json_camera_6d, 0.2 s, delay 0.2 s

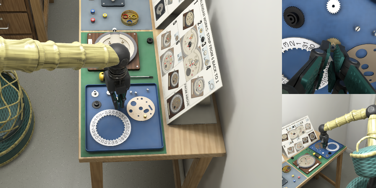R -85 26 1557, -3 65 76, 96 -20 21, 9. Camera 1396, 7 -53 -85
{"arm": {"position": [-0.085, 0.026, 1.557], "rotation": [-0.286, -0.735, 0.614, 0.958, -0.200, 0.205], "gripper": 0.009}}

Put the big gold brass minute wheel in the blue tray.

{"arm": {"position": [-0.086, 0.036, 1.574], "rotation": [-0.285, -0.735, 0.615, 0.958, -0.200, 0.205], "gripper": 0.000}}
